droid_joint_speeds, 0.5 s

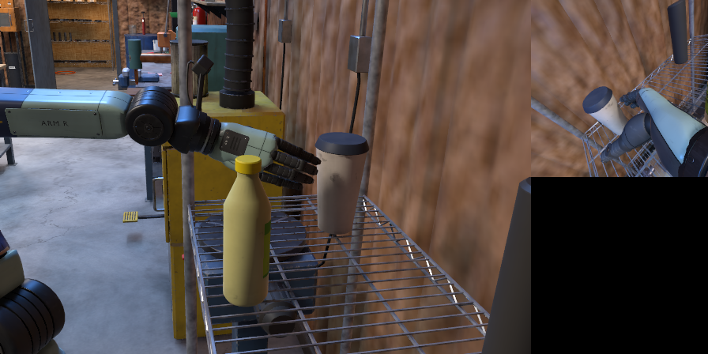R joints 30 -25 23 113 23 21 59, 479 40 144, 72 53 -45, 59 -81 0, 96, tips 15 -12 123, 21 106 124, 4 106 125, -13 107 122, -28 104 102. Camera 265 -751 404, 21 92 -34, 98 -21 3

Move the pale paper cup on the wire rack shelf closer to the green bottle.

[0.40, 0.10, 0.35, -0.04, -0.16, -0.12, 0.27, 0.00, 0.000, 0.000, 0.000, 0.000, 0.000, 0.000, 0.000, 0.000, 0.000, 0.000, 0.000, 0.000, 0.000, 0.000, 0.000]
